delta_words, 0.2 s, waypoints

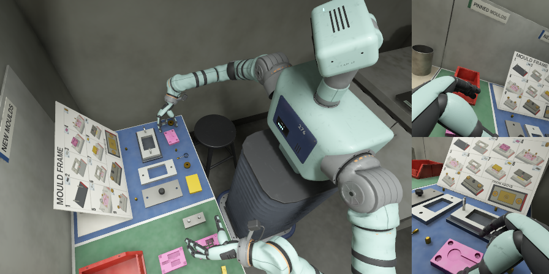R -138 830 654, 26 82 -52, -90 0 -44, 42, tips 13 2 105, 13 76 106, 5 37 62. L 21 653 159, -49 44 75, 79 -15 60, 81, tips 13 10 103, 18 -89 104, 3 -89 105. Base. Camera 1682, 4 81 59, 100 -4 0

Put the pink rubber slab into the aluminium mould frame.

R right 8 down 21 near 13 open 1t500500500i500500500m500500499 L right 0 tipaway 0 B500500500
